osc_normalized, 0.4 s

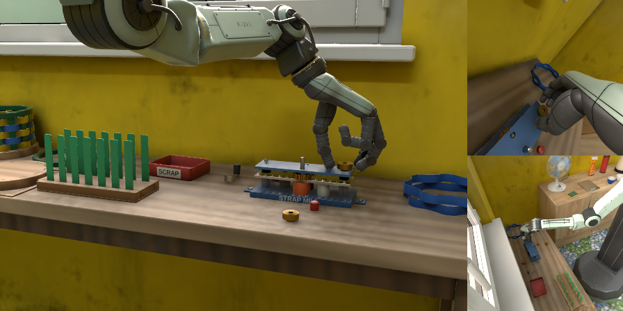R 579 -460 79, 0 -1 -100, 0 -100 1, 35, tips 20 29 148, 31 83 150, 8 83 150, -13 49 79. Camera -351 -340 304, 97 9 -23, 9 -100 0

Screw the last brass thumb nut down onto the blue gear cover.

[-0.032, 0.027, 0.121, 0.012, 0.008, 0.061, 0.39, 0.000, 0.000, 0.000, 0.000, 0.000, 0.000, 0.000, 0.000, 0.000, 0.000, 0.000, 0.000]
